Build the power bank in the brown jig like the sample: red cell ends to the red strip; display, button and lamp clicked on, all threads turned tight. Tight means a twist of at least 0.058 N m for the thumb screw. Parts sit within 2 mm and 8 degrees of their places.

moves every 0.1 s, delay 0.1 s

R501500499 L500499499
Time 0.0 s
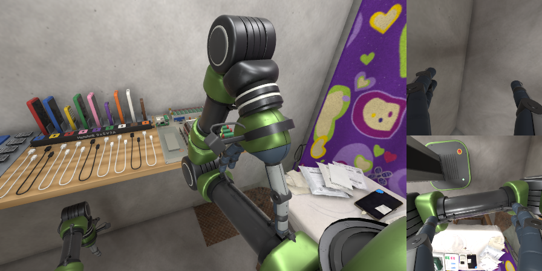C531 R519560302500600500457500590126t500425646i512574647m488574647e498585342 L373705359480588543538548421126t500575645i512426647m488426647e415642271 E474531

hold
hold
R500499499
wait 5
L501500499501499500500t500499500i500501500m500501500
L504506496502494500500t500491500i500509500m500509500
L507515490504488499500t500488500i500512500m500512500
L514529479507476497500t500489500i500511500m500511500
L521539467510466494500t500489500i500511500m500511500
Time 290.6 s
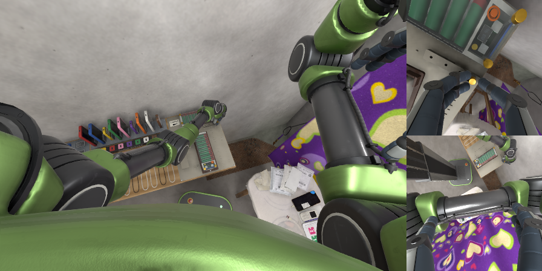C566 R558548283500600500517500599126t500425646i512574647m488574647e564573329 L520734378500600500575500566012t500515645i512486646m488486647e469639299 E510566

Lt500498500i500501500m500502500
Lt500495500i500504500m500505500
hold
Lt500495500i500505500m500505500
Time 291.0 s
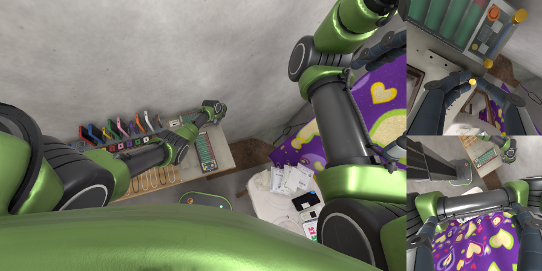C566 R558548283500600500517500599126t500425646i512574647m488574647e564573329 L520734378500600500575500566007t500512645i512487647m488489647e469639299 E510566

Lt500495500i500505500m500505500
Lt500501500i500505500m500501500
Lt500501499i500506499
Lt500496498i500503498m500504498
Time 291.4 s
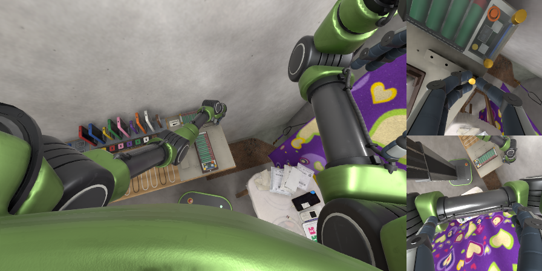C566 R558548283500600500517500599126t500425646i512574647m488574647e564573329 L520734378500600500575500566005t500512646i512489647m488491647e469639299 E510566

Lt500491497i500505498m500506498
Lt500488496i500506497m500508497
Lt500490496
Li500507497m500505498
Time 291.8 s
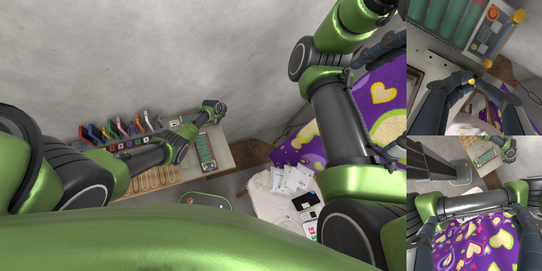C566 R558548283500600500517500599126t500425646i512574647m488574647e564573328 L520734378500600500575500566000t500508645i512489646m488495646e469639299 E510566

Li500508497m500503499
L498498498m500502499
L498494498
L496488496500499500500t500493497
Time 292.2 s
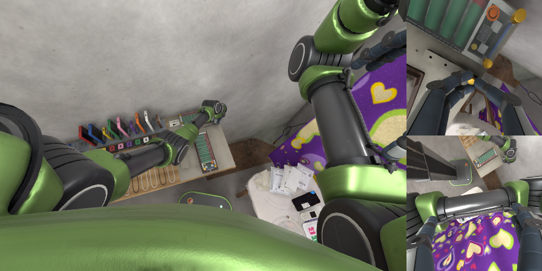C566 R558548283500600500517500599126t500425646i512574647m488574647e564573328 L520734378500600500575500566000t500508645i512489646m488495646e469639298 E510566

L493482493500498500500t500495498i500506498m500501500
L482480481501493500500
L468479468501489499500i500507498
L457482457502485499500i500508497
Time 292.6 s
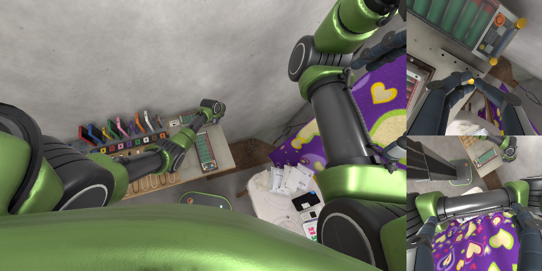C566 R558548283500600500517500599126t500425646i512574647m488574647e564573328 L515728373500600500571500570000t500508645i512488647m488494646e463646287 E510566

L452484453502483499500t500494498m500502499
L459489460501485499500t500493497i500509496
L471495472501489499500m500503499
L484499485
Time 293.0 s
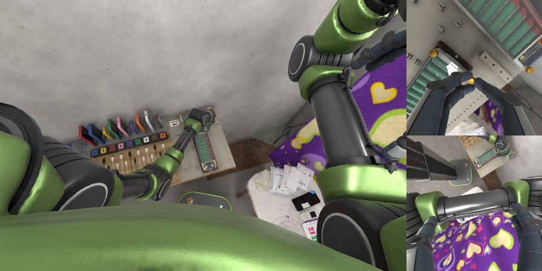C566 R558548284500600500517500599126t500425646i512574647m488574647e565573329 L501724360502600503557497582000t500507645i512489647m488495646e452653269 E510566

L493500493500497500500m500502499
Lt500495498i500505498
hold
hold
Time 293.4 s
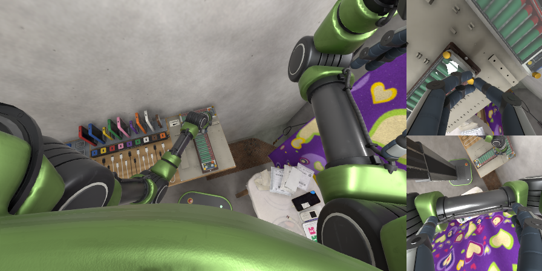C566 R558548284500600500517500599126t500425646i512574647m488574647e564573328 L500724358502600502556497583000t500507644i512488647m488496645e450653266 E510566

hold
hold
L500500499
hold
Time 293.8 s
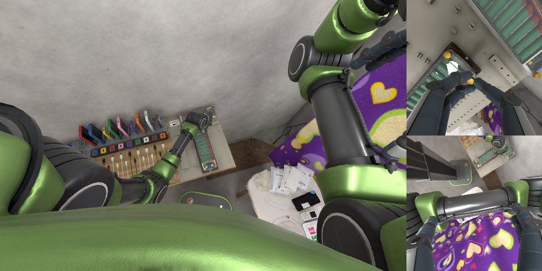C566 R558548284500600500517500599126t500425646i512574647m488574647e564573329 L500724358502600502556497583000t500507644i512488647m488496645e451653266 E510566

hold
hold
hold
hold
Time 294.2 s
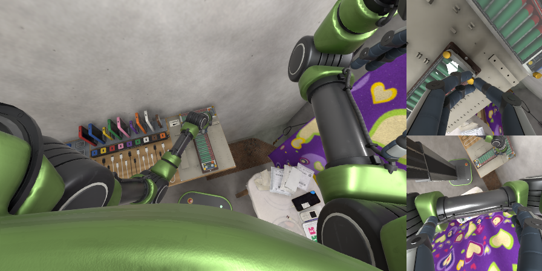C566 R558548284500600500517500599126t500425646i512574647m488574647e564573328 L500724358502600502556497583000t500507644i512488647m488496645e451653266 E510566

hold
hold
hold
hold
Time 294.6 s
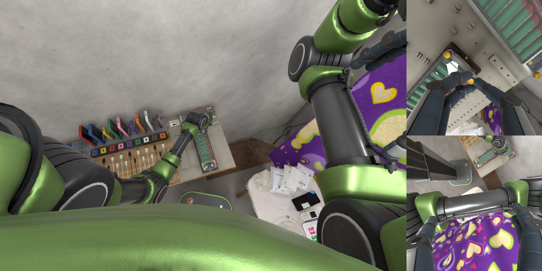C566 R558548284500600500517500599126t500425646i512574647m488574647e564573329 L500724358502600502556497583000t500507644i512488647m488496645e451653266 E510566

hold
hold
hold
hold
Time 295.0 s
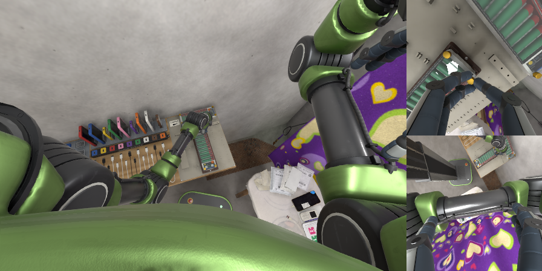C566 R558548284500600500517500599126t500425646i512574647m488574647e564573329 L500724358502600502556497583000t500507644i512488647m488496645e451653266 E510566

hold
hold
hold
hold
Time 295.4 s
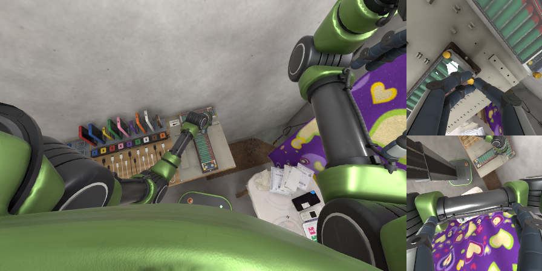C566 R558548284500600500517500599126t500425646i512574647m488574647e564573329 L500724358502600502556497583000t500507644i512488647m488496645e451653266 E510566

hold
hold
hold
hold
